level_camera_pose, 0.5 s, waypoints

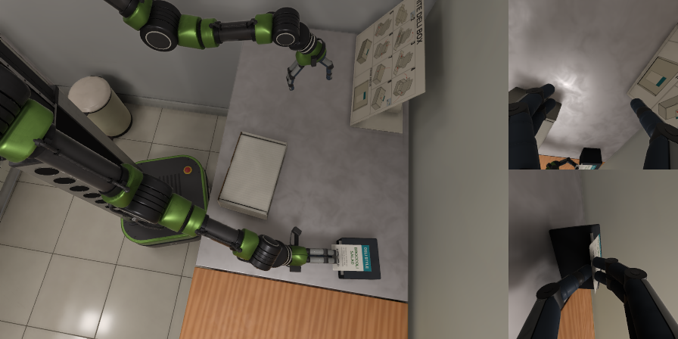R 218 1008 76, 98 17 -3, 17 -99 -1, 0, tips 0 -8 145, 12 7 147, -12 8 147. L 165 897 631, 11 99 -12, 98 -9 17, 110, tips 0 64 145, 12 -63 146, -12 -63 147. Base. Camera 1084, -2 94 34, 100 2 0
R554752269598517497517401499000t500500500i500500500m500500500 L541724408511599488598491517110t500500500i500500500m500500500 B500500500

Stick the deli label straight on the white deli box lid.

R553748269t500506495i500492497m500492496 L541724403510599488599491515110t500501500
